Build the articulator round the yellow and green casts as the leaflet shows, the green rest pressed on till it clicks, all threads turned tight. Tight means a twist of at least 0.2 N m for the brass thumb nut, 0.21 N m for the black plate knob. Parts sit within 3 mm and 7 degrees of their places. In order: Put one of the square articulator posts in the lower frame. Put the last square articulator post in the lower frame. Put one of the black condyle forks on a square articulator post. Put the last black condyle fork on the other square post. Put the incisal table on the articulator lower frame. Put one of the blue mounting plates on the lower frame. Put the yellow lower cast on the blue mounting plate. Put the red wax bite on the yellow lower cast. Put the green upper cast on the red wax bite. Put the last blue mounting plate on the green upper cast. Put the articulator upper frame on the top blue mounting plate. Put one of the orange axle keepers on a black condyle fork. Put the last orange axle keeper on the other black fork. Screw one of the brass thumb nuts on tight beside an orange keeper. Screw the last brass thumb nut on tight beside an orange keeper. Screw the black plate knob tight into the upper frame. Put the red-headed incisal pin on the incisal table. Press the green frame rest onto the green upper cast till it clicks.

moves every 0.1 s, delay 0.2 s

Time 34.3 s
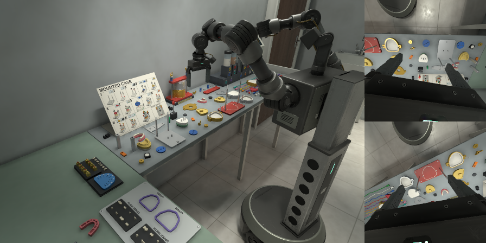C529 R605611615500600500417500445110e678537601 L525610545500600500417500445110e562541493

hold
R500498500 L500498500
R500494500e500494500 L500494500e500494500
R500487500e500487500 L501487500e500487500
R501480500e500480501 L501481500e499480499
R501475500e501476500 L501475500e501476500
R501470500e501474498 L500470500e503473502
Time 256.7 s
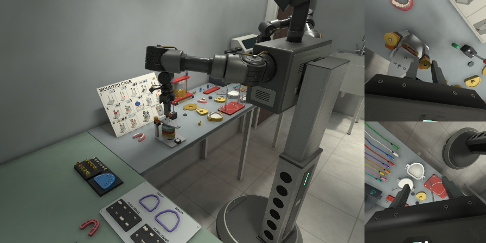C529 R636629649500600500512500401081e694541649 L483656549500600500511500599031e478564493

L500500500499438500500e500497501
L501500500500438500500
L500500500500437500500e500497499
L500500500500437500500
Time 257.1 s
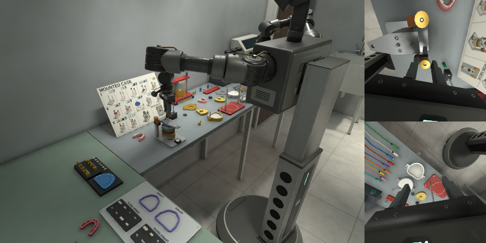C529 R636629649500600500512500401081e694541649 L483656549500600500435500576031e478564493

L500500500500437500500e500498500
L500500500500437500500e500500500
L500499500500437500500e501495502
L500499500499437500500
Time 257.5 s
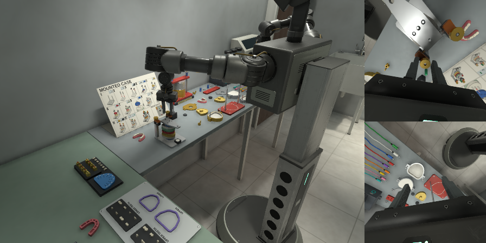C529 R636629649500600500512500401081e694541649 L483656549500600500400500493031e478563493

L500500499499437500500
L500501499500440500469
L500500500500460500500
L500500500500481500500
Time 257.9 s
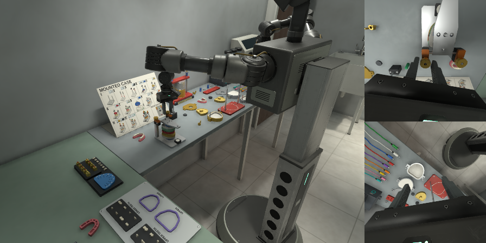C529 R636629649500600500512500401081e694541649 L483656549500600500429500430031e478565493

hold
L500500500500504500500
L500500500500523500500e500494500
L500500500500545500500
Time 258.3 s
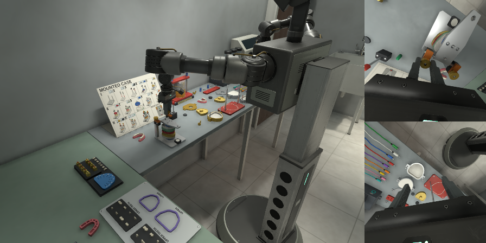C529 R636629649500600500512500401081e694541649 L483656549500600500449500414024e478566493

L500500500500558500500
L500500500500562500500e501491502
L500500500500563500500
L500500500500563500500
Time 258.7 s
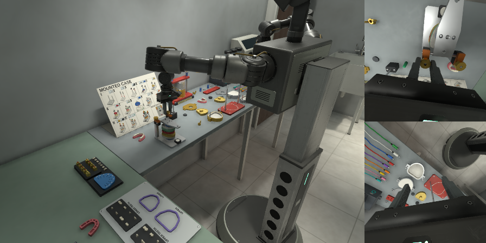C529 R636629649500600500512500401081e694541649 L483656549500600500407500464024e479563494

L500500500500563500500
L500500499500563499500e501491501
L500500499500564499500
L500500500500563500500
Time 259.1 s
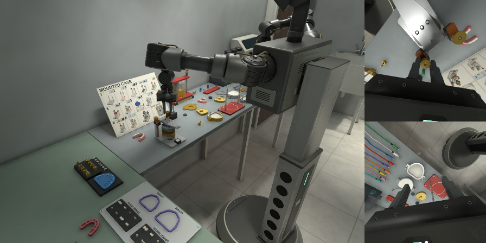C529 R636629649500600500512500401081e694541649 L483656549500600500410500544024e479560494

L500500500500563500500
L499500500500562500500e502491504
L499500500500563500500e501496502
L499500500500564500500
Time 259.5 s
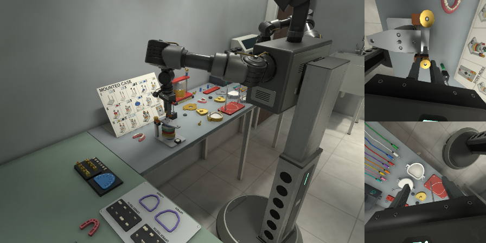C529 R636629649500600500512500401081e694541649 L483656549500600500470500596024e480557496

L499500500500563500500
L499500500500563500500e499502498
L499500500500564500500
L499500500500563500500
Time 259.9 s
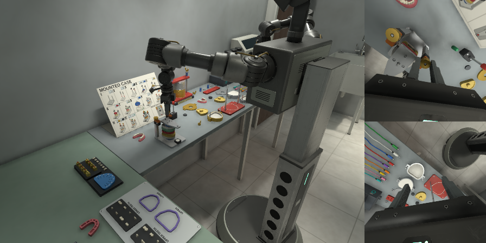C529 R636629649500600500512500401081e694541649 L483656549500600500550500587024e480557496

L499500500501563500500e500500499
L500500501501563500500
L500500501500564500500
L500500501500563500500
